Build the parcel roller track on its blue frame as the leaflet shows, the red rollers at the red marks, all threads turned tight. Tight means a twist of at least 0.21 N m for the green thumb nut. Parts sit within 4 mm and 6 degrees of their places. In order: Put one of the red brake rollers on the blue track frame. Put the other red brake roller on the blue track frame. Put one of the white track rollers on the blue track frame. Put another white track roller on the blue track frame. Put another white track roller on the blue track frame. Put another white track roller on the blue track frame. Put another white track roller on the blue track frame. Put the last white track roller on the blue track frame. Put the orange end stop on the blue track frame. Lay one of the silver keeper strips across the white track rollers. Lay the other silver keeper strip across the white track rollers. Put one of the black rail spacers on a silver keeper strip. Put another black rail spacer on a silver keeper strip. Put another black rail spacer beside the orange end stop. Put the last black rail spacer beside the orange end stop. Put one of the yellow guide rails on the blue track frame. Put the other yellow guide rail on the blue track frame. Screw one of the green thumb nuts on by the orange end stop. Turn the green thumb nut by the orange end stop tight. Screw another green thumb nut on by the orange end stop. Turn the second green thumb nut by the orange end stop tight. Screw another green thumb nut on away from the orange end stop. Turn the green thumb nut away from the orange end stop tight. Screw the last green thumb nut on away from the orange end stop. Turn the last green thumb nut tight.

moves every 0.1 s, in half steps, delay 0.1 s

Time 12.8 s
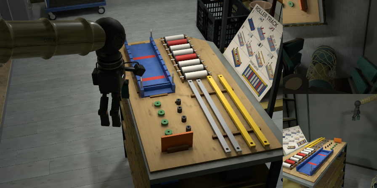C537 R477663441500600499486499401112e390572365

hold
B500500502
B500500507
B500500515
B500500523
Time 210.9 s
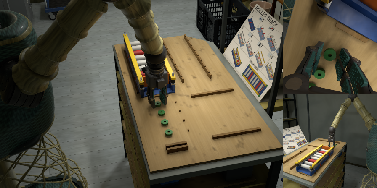C537 R506743554500600498592500538039e477588490

hold
hold
R498500501502500499460
hold
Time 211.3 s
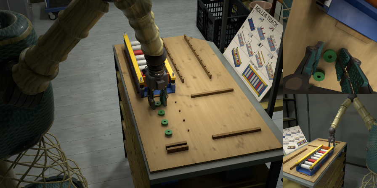C537 R505744554501600499592500538038e477588491

R500500500500500500500
hold
hold
hold
R500490500
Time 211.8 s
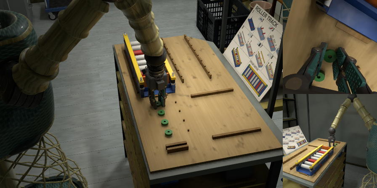C537 R506744554501600499592500538025e477588491

R500480500
R501464504500498500500
R504452509
R514442525500494500500e488494470
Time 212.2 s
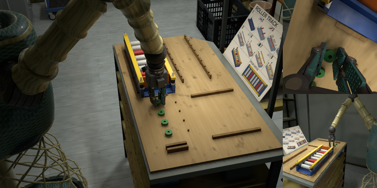C537 R506739554501600499592500539025e474586486

R526438539500488500500
R535436553498484501500
R541436561498482501500
R542440565501480502500
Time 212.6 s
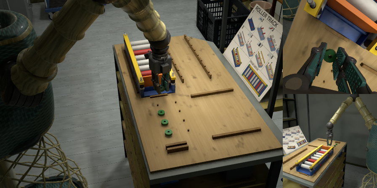C537 R511727561501600498589500546025e473586483

R542448565503480501500
R539462558502482499500
R532476550500486500500
R520492535500490500500
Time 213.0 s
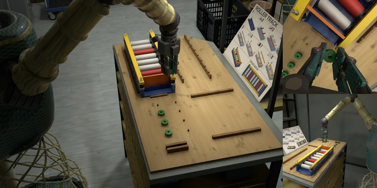C537 R520716575500600499581501558025e477588487

R512508521501494497500
R505516509e513512506
R501516502e511510500
R500510500e504506500
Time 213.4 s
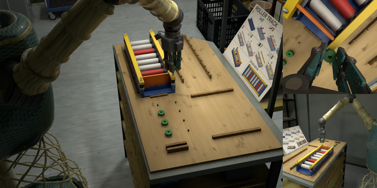C537 R523717580501600499578500562025e481591491

Re501502502
hold
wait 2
R499500503
R499502503
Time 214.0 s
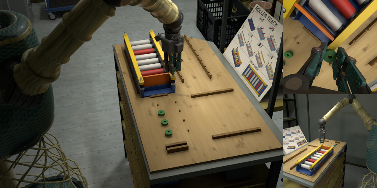C537 R524718580501600499578500562024e481591491

hold
R500504500
R500508500
R500510500
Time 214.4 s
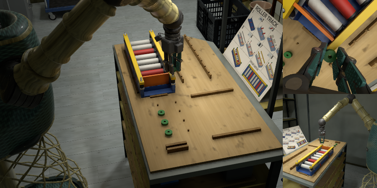C537 R524719580501600499578500562024e481592492

R499510503
R498510501
R498510501
R500508500
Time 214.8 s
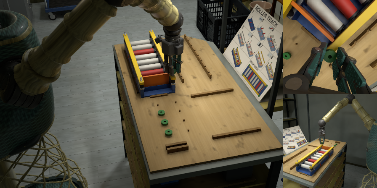C537 R523721580501600499578500562024e482592493

R500506500
R500504500
R499504503
R499504503
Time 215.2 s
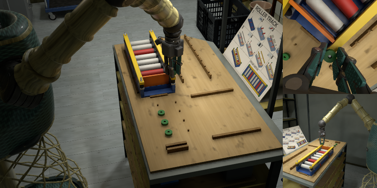C537 R524722580501600499578500562024e482593493

hold
R499502503
hold
hold
R499502503500532500500
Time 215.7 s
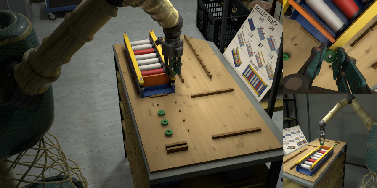C537 R524723580501600499578500562024e482593493

R499502503500568500500
R499502503500590500500
R499502503500600500500
R499502503501606497500e456462569
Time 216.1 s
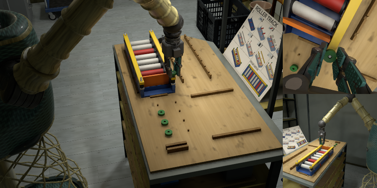C537 R524723580500600498599500516024e475585504

R499502503501606497500
R499502503502606499500
R499504503499608498500
R499504503499606498500
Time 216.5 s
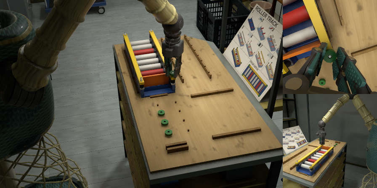C537 R524723580500600499581499441024e465579520

R499504503499606498500
R499504503499606498500
R499504503501606497500
R499504503501606497500
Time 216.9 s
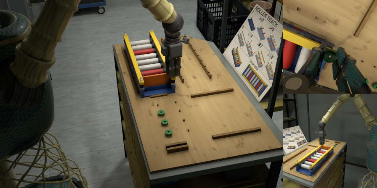C537 R524723580500600498515499401024e455576536

R499504503499606498500e456502579
R499504503499608498500
R499504503501606497500
R499504503501606497500
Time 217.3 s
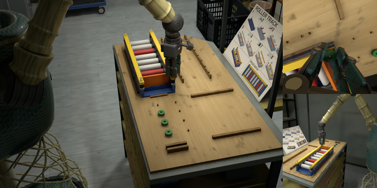C537 R524722580500600499440499420024e446577553

R499504503499604498500e457518579
R499504503499592498500e476512544
R499504503501572497510e497502508
R499504503501542497500e500498496
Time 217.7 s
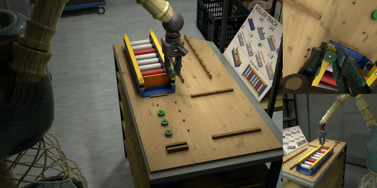C537 R524722580500600498402499479025e441579562

R500502500499516498500
hold
R498498501500494500500
R500500500500466500500
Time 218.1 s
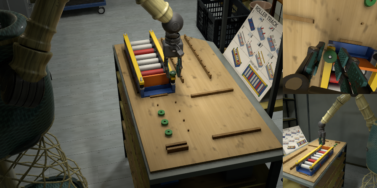C537 R524723580501600498400500491035e441579562

R502500499500434500500
R500500500500412500500
R498500501498400501500
R498498501499396503500e547492417
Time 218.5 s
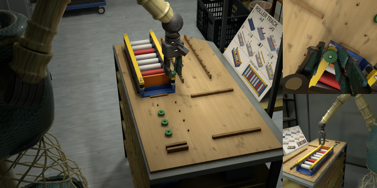C537 R524723580501600498413500451035e446577553

R500498500499394503500
R502500499501394502500
R500500500500394500500
R498498501500394500500
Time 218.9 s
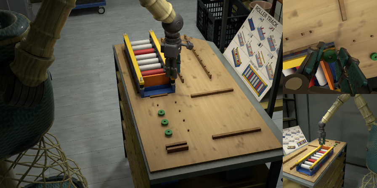C537 R524723580500600498474498403035e456576536

R498498501498396501500e550516419
R500500500498396501500
R500500500499394503500
R498500501499394503500
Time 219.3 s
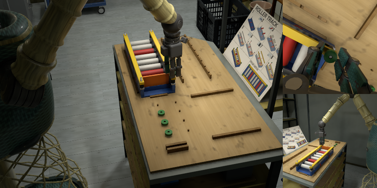C537 R524723580501600498559498420035e469581515

R498500501500396500500
R500500500500396500500
R500500500499394503500e550544429
R500500500499394503500
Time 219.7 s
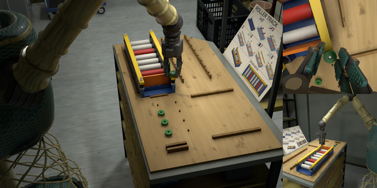C537 R523723580501600498599499486035e479589500

R500500500500396500500
R498498501500396500500e538548443
R498498501498394501500
R500500500499394503500
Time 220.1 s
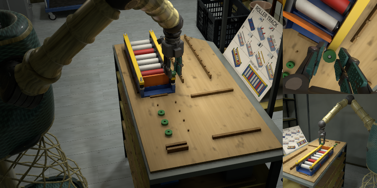C537 R523723580501600498579500561035e487599488

R501502502501394502500e534550455
R498500501500394500500
R497500499500394500500e527546464
R498498501498394501500
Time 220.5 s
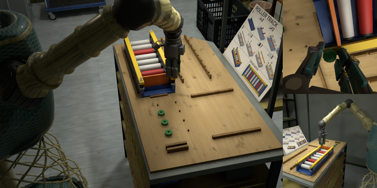C537 R523723580501600498512501599035e493609479

R501500502498398501500e522544474
R501500502499410503500
R500500500501428502500
R498500501500458500500
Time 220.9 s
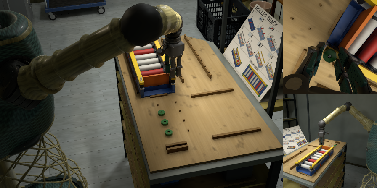C537 R524723580500600498449502586035e497615475

R498500501
hold
R500498500500500500465
R500500500
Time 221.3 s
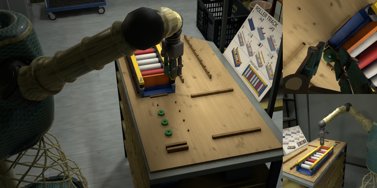C537 R523723580501600498434502575035e497617474

hold
hold
hold
hold
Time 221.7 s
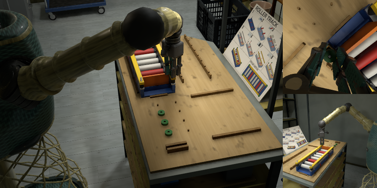C537 R523723580501600498434502575025e497617474

R500500500500534500500
R500500500502570499500e490478513
R500500500502590499500
R500500500502602499500e481464522
